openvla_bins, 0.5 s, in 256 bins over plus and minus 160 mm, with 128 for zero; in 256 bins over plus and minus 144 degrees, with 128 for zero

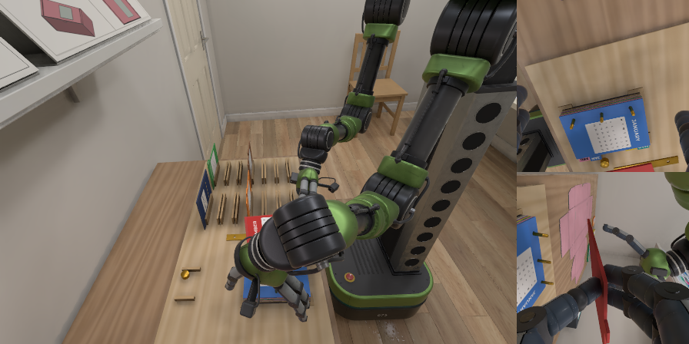R 107 106 633, -23 68 -69, 13 -69 -72, 0, tips 0 -8 144, 12 7 146, -12 6 146. L 13 235 492, 7 77 63, -94 -16 31, 126, tips 0 75 145, 12 -74 147, -12 -74 147. Base. Camera 1452, -7 -78 -62

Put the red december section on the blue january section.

124 175 142 124 134 128 0 128 128 128 128 128 128 128 128 128 128 128 128 128 128 128 255 128 128 128 128 128 128 128 128 128 128 128 128
